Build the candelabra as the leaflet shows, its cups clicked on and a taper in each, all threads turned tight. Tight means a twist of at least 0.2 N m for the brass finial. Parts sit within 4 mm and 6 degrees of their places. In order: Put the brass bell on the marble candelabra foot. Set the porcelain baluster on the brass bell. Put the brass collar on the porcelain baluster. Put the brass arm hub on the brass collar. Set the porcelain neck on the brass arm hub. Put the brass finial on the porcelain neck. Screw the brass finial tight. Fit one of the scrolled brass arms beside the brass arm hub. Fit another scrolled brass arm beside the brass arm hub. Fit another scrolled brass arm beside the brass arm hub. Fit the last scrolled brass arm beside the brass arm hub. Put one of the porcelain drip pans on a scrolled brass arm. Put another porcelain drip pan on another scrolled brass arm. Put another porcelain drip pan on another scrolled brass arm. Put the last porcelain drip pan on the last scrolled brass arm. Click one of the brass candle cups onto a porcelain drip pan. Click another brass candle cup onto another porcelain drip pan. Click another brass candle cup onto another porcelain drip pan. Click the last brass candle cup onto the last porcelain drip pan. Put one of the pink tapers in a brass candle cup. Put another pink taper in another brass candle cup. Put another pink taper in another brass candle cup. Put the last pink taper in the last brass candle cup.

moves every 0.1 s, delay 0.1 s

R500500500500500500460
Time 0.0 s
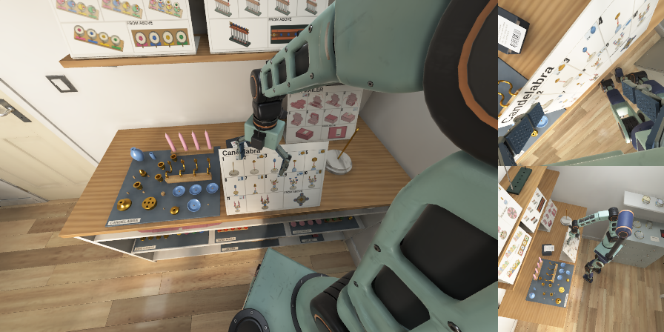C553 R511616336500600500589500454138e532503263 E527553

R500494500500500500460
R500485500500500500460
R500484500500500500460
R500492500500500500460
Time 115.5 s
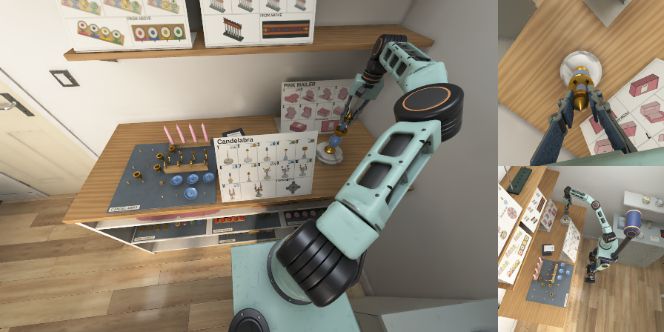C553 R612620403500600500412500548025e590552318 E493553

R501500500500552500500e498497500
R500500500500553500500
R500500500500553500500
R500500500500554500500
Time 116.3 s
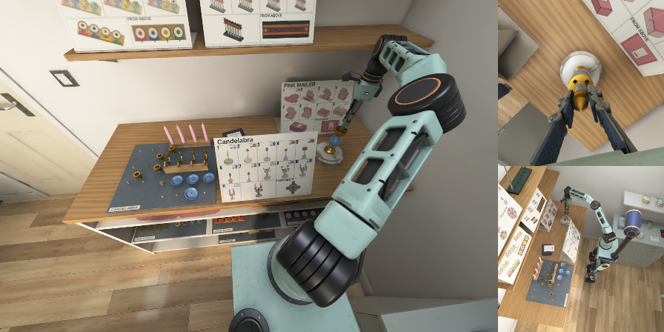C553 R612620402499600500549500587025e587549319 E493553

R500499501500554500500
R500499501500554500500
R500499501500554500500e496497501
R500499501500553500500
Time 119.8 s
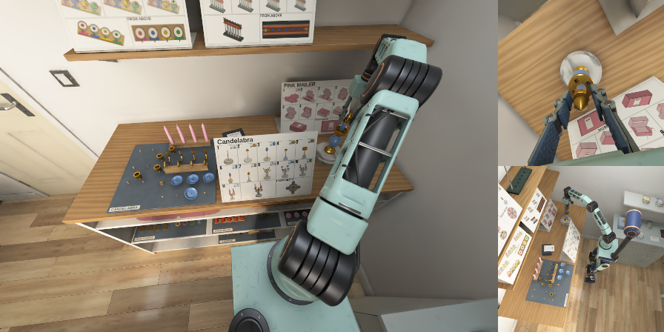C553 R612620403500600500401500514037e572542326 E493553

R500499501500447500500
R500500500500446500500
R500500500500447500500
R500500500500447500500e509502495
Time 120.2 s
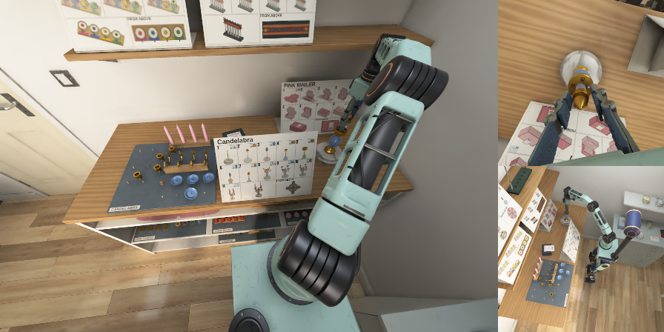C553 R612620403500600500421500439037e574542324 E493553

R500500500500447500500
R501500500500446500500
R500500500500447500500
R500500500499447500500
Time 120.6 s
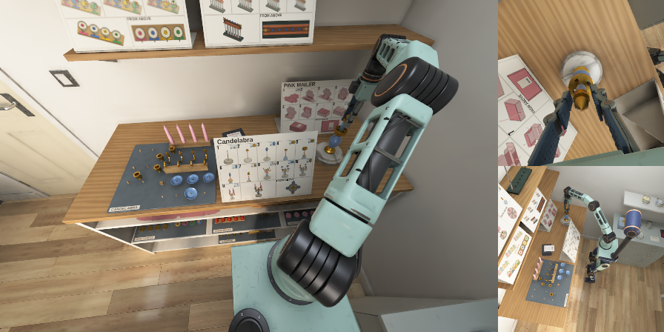C553 R612620403500600500490500400037e577543322 E493553

R500500500499447500500
R500500500500447500500e509504496
R500500499500446500500
R501500499500447500500
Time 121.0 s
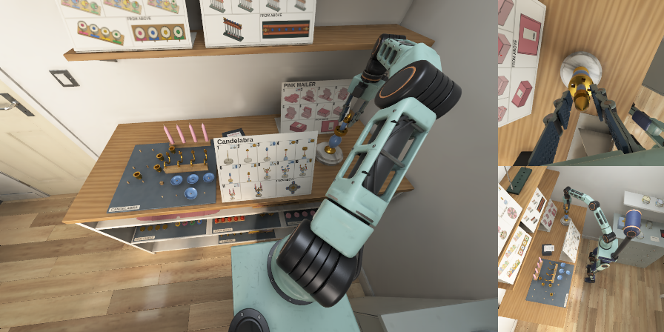C553 R612620403500600500566500425037e580544321 E493553

R500500500500447500500
R500501500499447500500
R500500500499447500500
R499500501500447500500e508505499
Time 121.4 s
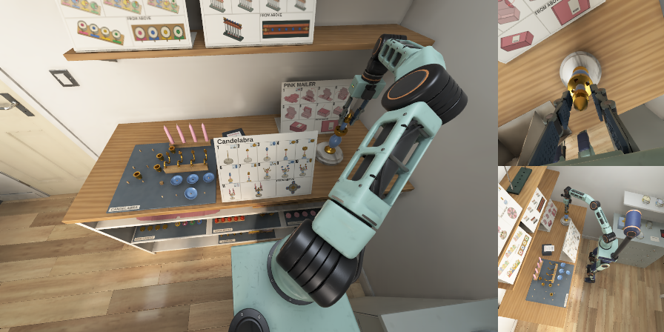C553 R612620403500600500600500496037e583545320 E493553

R500500500500447500500
R501500499500447500500
R500500500500447500500
R500501500500446500500
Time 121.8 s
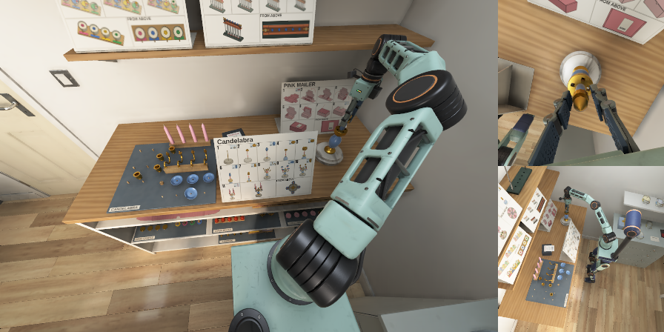C553 R612620403500600500571500570037e585547319 E493553

R500501500499446500500
R499500500499447500500e506507499
R500500501500447500500
R501500499500447500500
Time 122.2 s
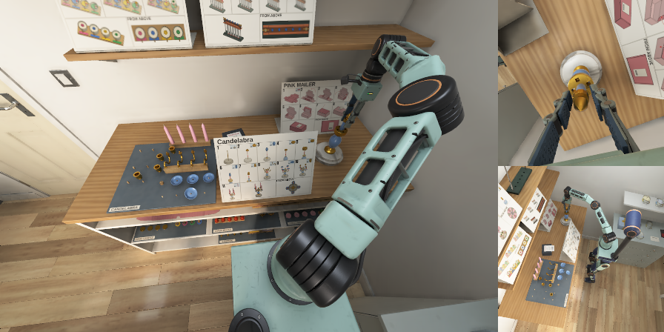C553 R612620403500600499497501600037e588550319 E493553

R500500500500446500500
R499500500500447500500
R500500500500448500500e506507498
R501500500500465500500
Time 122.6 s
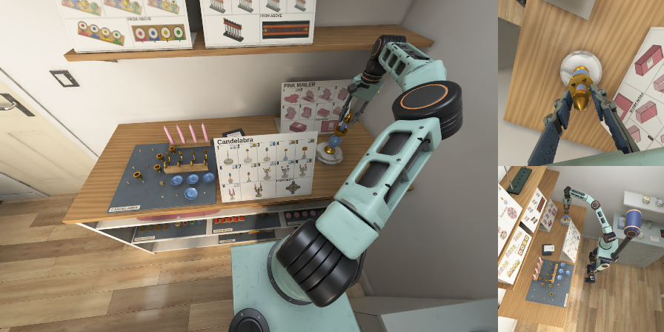C553 R612620403500600500426500567037e589552318 E493553

R501501500500487500500
hold
R499500500500500500463
hold
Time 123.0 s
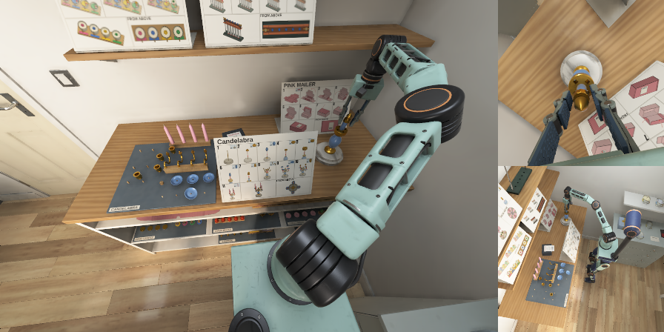C553 R612620403500600500408500540037e591553318 E493553

hold
hold
hold
hold
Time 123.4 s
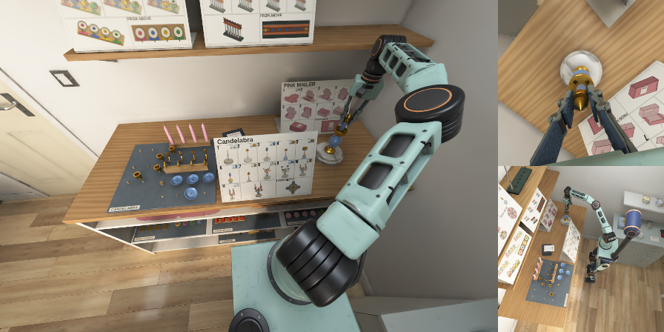C553 R612620403500600500408500540026e591553318 E493553

R500500500500502500500
R500500500500518500500
R500500500500539500500
R500500500500551500500
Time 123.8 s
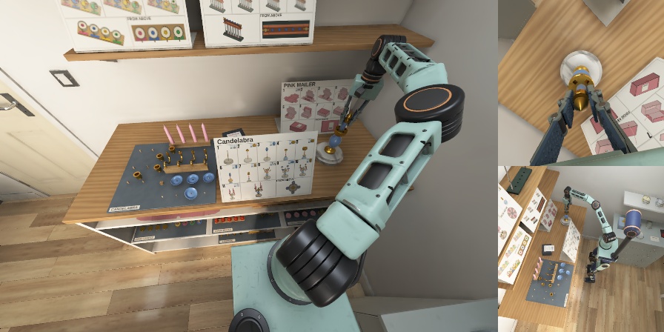C553 R612620403500600500414500550025e590553318 E493553

R500500500500554500500
R500500500500553500500
R500500500500554500500e496496500
R500500500500553500500
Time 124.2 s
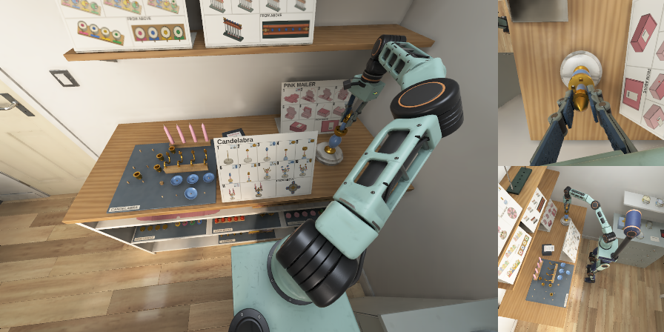C553 R612620403500600499475501597025e588550319 E493553

R500500500501554500500
R500500500500554500500
R500500501500553500500e496497501
R500500501500553500500
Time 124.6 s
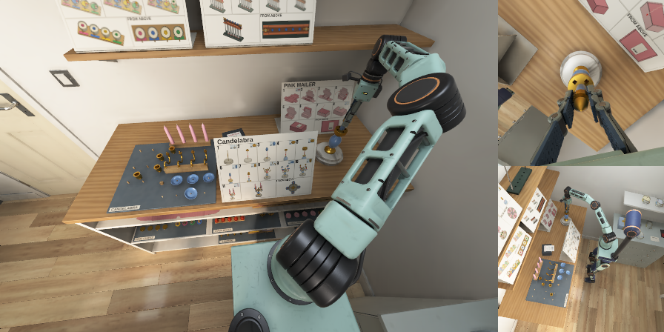C553 R612620403500600500554501584025e586548319 E493553

R500500501500554500500
R500500501500554500500
R500500501500554499500
R500499501500553500500e495497502
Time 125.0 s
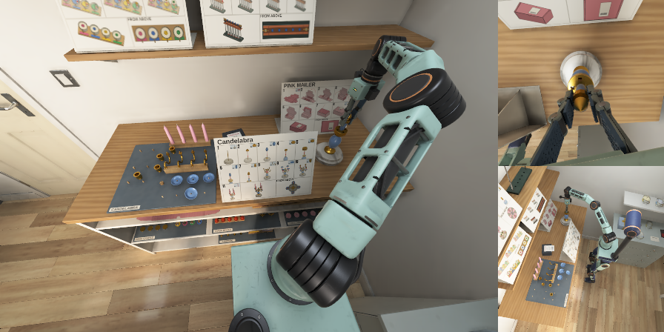C553 R612620403500600500598501519025e584547320 E493553

R500499501500553500500
R500499501500553500500
R500499501500553500500
R500499501500554499500
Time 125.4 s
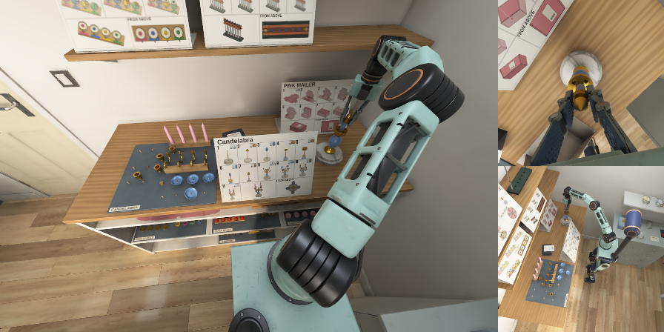C553 R612620403500600500581500442025e581545321 E493553

R500499501500553499500e495498502
R500499501500553500500
R500499501500554500500
R500499501500553499500
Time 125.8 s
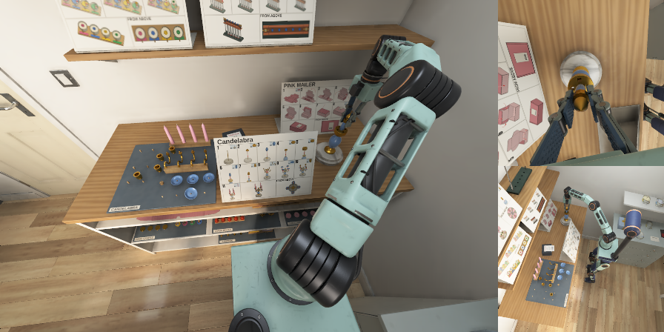C553 R612620403499600500512500401025e579544322 E493553

R500499501500552499500
R500499501500553500500
R499499501500553500500
R499499501500554499500
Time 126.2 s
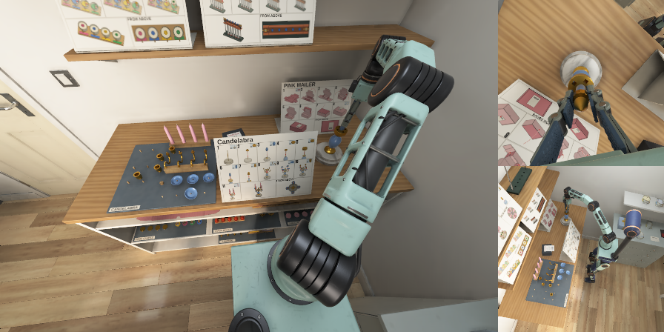C553 R612620403500600500437499422025e575543324 E493553

R499499501500553499500e495499502
R499499501500554500500
R499499501501553500500
R499499501501536499500
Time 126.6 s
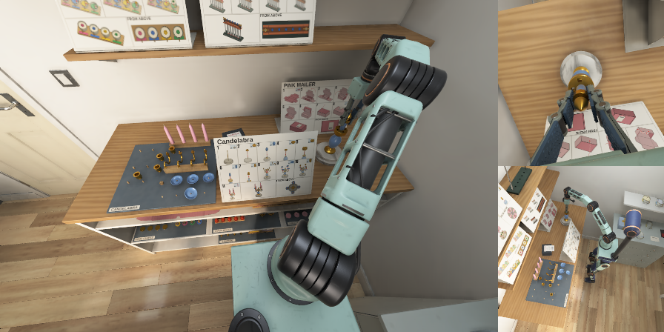C553 R612620403500600499400500493025e573542325 E493553

R499499501500513499500
hold
R499499501500500500500
hold
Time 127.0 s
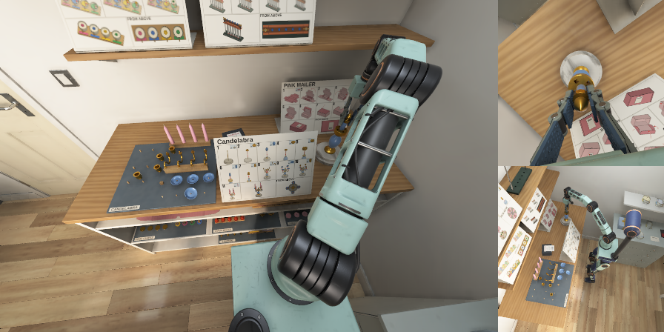C553 R612620403500600500403500525025e571542326 E493553

R499499501500499500512
hold
hold
hold
R500501499500498500500
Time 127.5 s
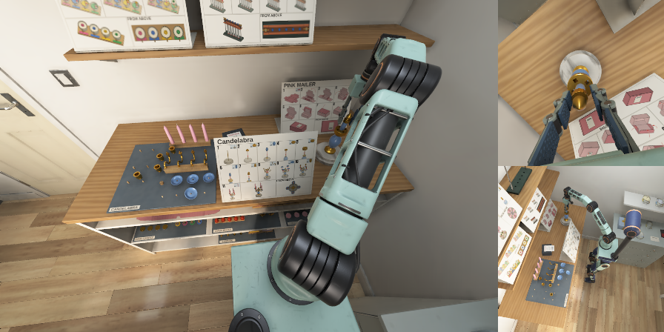C553 R612620403500600500403500525037e571542326 E493553

R500501499500482500500
R500500500500461500500
R501500500500450500500
R501500500499448500500
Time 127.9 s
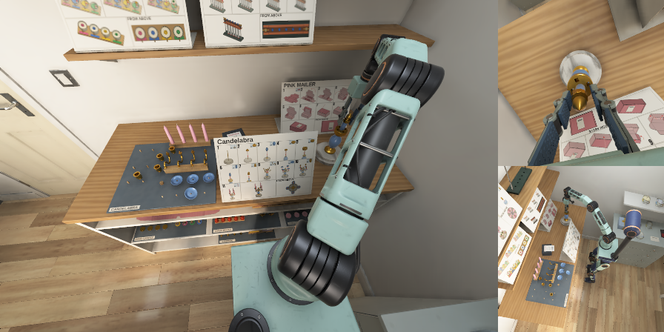C553 R612620403500600500400500496037e572542325 E493553

R500500499499447500500
R500500500500447500500e509501495
R500500500500448500500
R501500500500447500500
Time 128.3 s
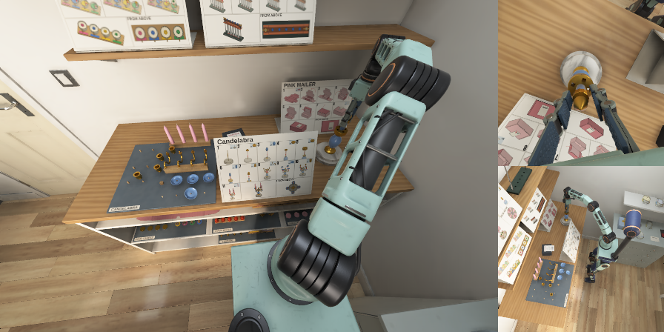C553 R612620403500600500433500426037e575542324 E493553

R500500500500447500500
R500500500500449500500
R500500500500465500500
hold
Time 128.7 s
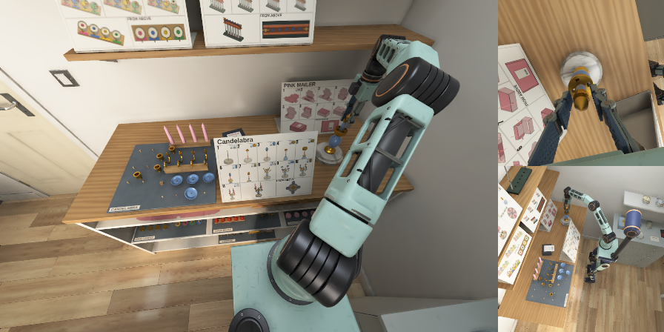C553 R612620403500600500506500400037e578543322 E493553

R500500500500498500500
R500500500500500500463
hold
hold
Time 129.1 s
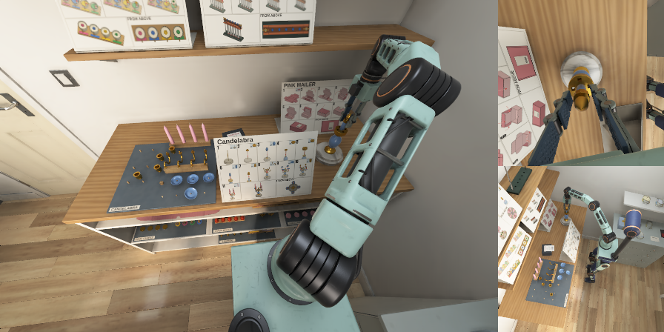C553 R612620403500600500518500402037e578543322 E493553

hold
hold
hold
R500500501500501500500
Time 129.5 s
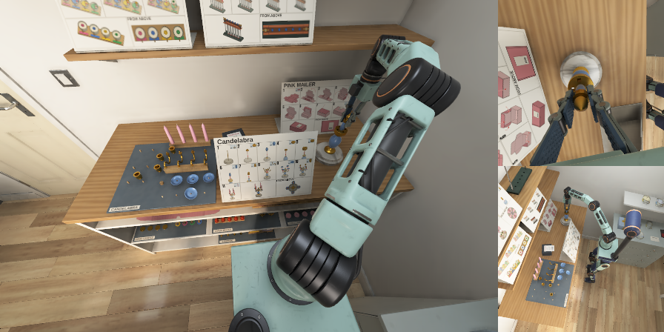C553 R612620403500600500518500402025e578543322 E493553

R500500501500518500500
R500500501500539500500e498500502
R500500501500550500500
R500500501500553500500
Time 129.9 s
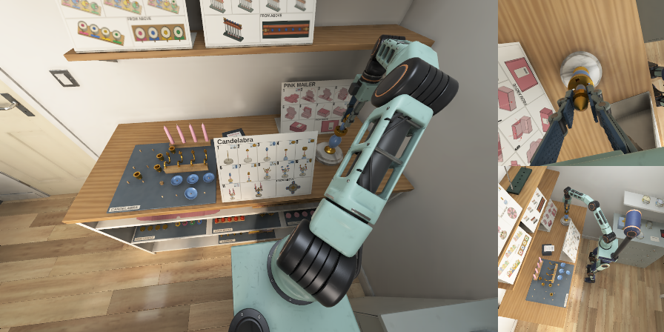C553 R612620403500600500490500401025e577543323 E493553

R500500501501553500500
R500500501501552500500
R500500500500482500500
hold
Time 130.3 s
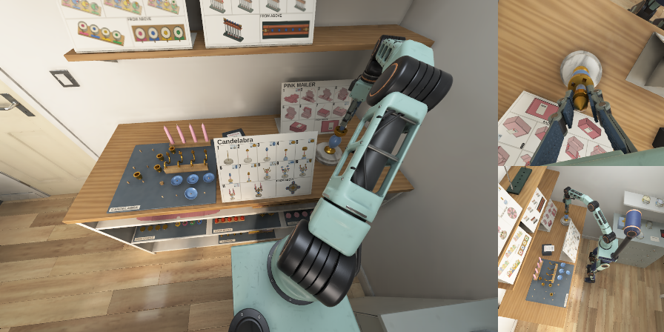C553 R612621403500600500422500437025e574542324 E493553

hold
hold
hold
R501500500499508500500
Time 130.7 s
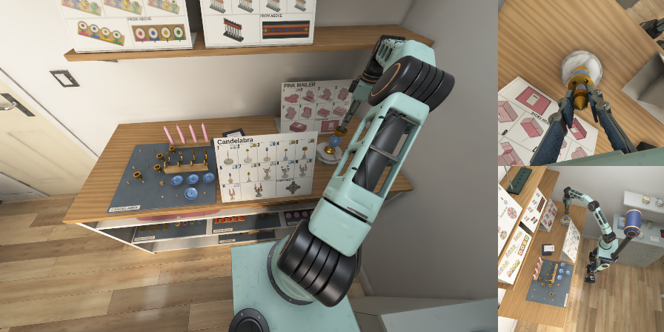C553 R612621403500600500448500415025e575542323 E493553

R501500500499516500500
R501500500500519500500
R501500500500519500500
R501500500500519500500
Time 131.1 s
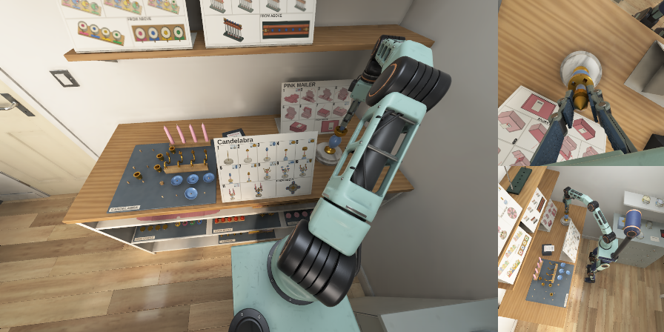C553 R612621403500600499433499425025e575543324 E493553

R500500500500520500500
R500500500500520500500
R500500500500518499500
R500500500500514499500
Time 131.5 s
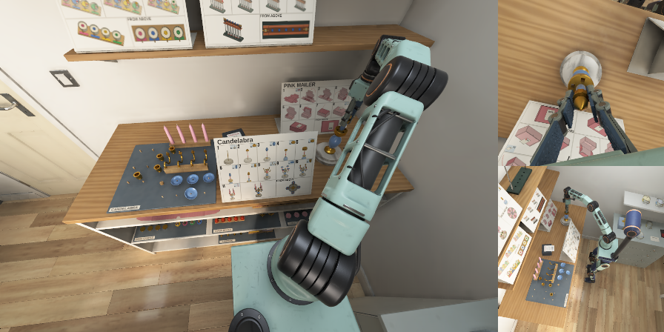C553 R612621403500600500415499447025e573542325 E493553

R500500500500510500500e502500499
R500500500500508500500
R500500500500508500500
R500500500500508500500
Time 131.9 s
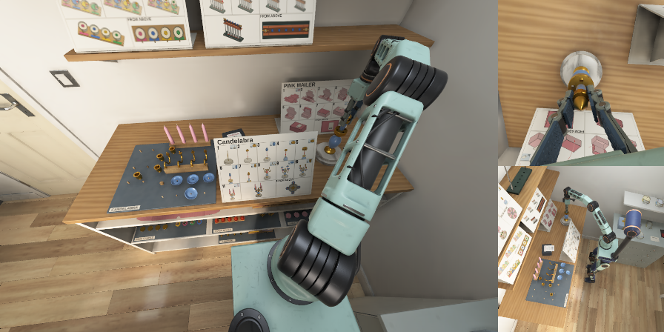C553 R612621403500600499408500461025e573542325 E493553

R500500500500507500500
hold
R500500500500502500500
hold
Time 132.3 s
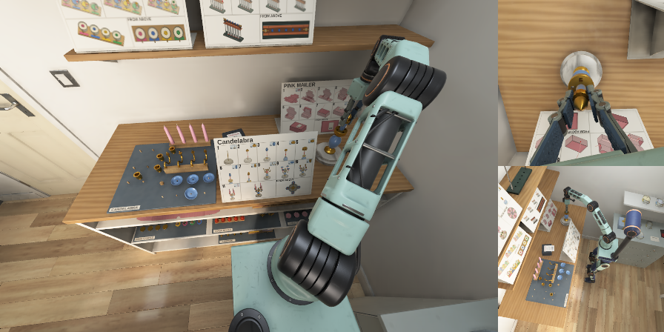C553 R612621403500600499405500469025e573543325 E493553

hold
R500500500500501500515
hold
hold
hold
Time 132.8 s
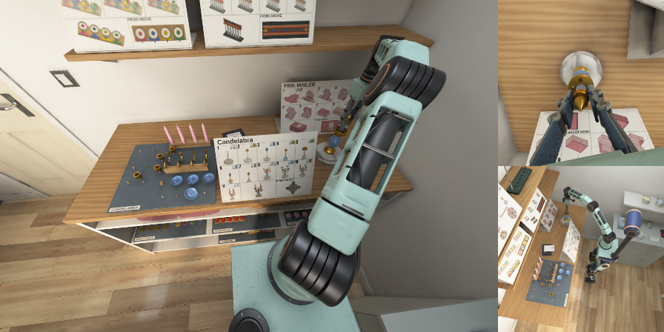C553 R612621403500600499405500469031e573543325 E493553

hold
hold
R500492500
R500478500
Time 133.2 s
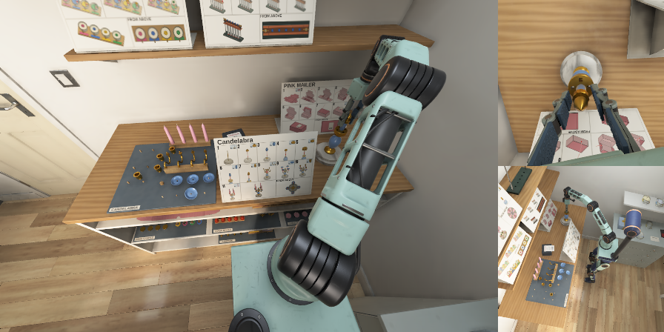C553 R612620402500600499405500470040e573543325 E493553

R497465500500499500492
R492458500500497500500
R480461500500493500500
R464472498499487500500
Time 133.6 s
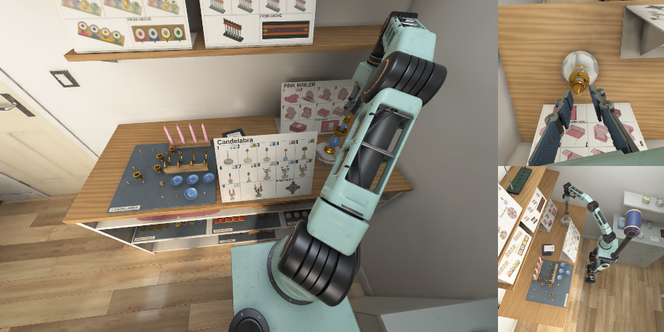C553 R610605403500600500406500467032e571541325 E493553

R452480498498483500500
R449484498498482499500
R450485498498482499500e480480490
R449485498498482500500
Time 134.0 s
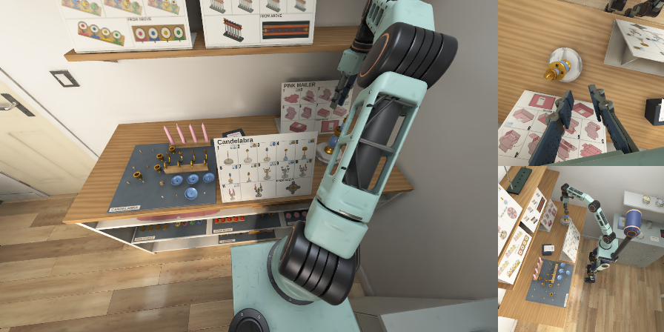C553 R589596402502600498417500444032e562530321 E493553

R450485498499482500500
R450485499499482500500
R449484498499481500500
R450486498499482499500
